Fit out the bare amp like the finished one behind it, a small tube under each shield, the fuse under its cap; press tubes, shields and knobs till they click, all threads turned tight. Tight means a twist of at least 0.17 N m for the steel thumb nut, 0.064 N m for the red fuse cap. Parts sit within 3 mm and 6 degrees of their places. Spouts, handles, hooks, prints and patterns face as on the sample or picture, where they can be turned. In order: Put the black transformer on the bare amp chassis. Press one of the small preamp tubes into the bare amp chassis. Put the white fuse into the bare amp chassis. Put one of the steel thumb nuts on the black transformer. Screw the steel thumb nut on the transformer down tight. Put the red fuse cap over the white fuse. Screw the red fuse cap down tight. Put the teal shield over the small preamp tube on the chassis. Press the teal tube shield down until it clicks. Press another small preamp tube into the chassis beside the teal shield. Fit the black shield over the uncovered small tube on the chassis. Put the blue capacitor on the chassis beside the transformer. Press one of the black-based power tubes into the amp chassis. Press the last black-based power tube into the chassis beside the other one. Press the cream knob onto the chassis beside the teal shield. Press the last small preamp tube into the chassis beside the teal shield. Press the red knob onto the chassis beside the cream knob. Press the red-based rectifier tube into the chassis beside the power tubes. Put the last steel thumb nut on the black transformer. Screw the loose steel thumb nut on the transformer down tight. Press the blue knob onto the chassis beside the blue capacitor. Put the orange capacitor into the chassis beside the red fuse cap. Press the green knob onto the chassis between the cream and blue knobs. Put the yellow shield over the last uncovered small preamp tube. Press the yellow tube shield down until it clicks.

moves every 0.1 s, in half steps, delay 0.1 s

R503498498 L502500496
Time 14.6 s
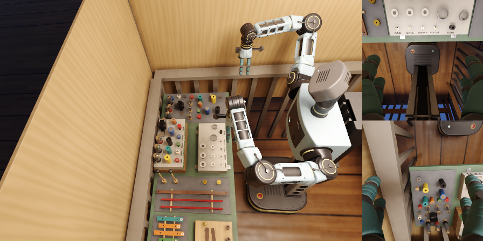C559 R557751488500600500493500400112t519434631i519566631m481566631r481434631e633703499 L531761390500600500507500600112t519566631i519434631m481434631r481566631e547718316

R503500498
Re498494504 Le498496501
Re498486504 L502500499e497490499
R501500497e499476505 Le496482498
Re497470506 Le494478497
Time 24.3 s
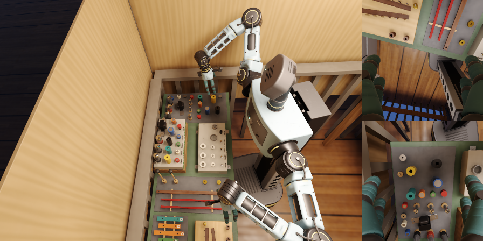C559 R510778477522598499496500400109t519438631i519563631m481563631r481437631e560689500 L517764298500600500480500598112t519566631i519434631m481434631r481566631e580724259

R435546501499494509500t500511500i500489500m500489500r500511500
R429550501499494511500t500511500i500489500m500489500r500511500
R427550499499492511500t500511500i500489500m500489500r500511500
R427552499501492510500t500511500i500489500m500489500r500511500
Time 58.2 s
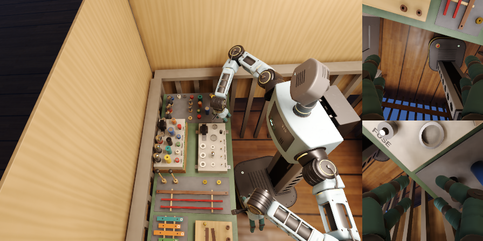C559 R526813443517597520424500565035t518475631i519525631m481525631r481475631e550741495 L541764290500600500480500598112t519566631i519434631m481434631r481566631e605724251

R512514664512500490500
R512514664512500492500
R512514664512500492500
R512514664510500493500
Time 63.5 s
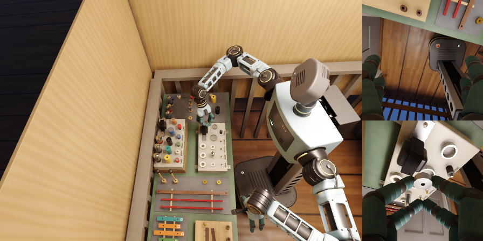C559 R499799417513592463595499532018t518483630i519518631m481506627r481494627e545740492 L541764290500600500480500598112t519566631i519434631m481434631r481566631e605724251

R472552416499556502500
R481578443
R491584469
R498574488499504502500
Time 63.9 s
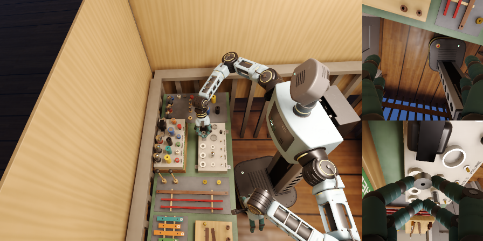C559 R495809405504592460600499509018t518483630i519518631m481506627r481494627e540747487 L541764290500600500480500598112t519566631i519434631m481434631r481566631e605724251

R501548498
hold
R502508501
Rt500506499i500488496m500499500r500501500
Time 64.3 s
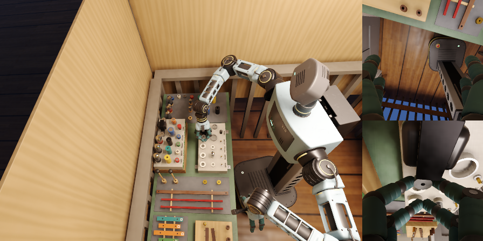C559 R495815405503592460600500508018t518483630i519518631m481506627r481494627e540749486 L541764290500600500480500598112t519566631i519434631m481434631r481566631e605724251

Rt500503500i500492498m500503502r500497502
hold
R502500501i500493498r500498501
R502504501
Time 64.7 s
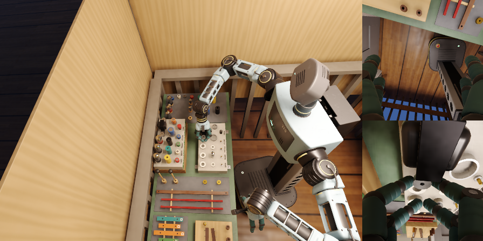C559 R495815405503592460600500508019t518482631i519518631m481508629r481492629e540749486 L541764290500600500480500598112t519566631i519434631m481434631r481566631e605724251

R504506501
R502510501
R502512501
R502514501
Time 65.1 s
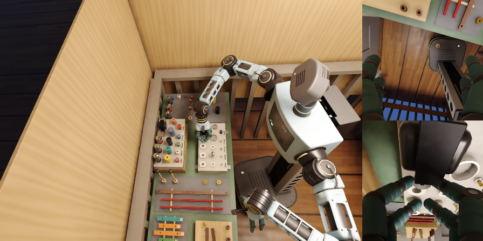C559 R495817405503592460600500508019t518482631i519518631m481509629r481491629e540750486 L541764290500600500480500598112t519566631i519434631m481434631r481566631e605724251

R502514501
R502512501
R502510501
hold
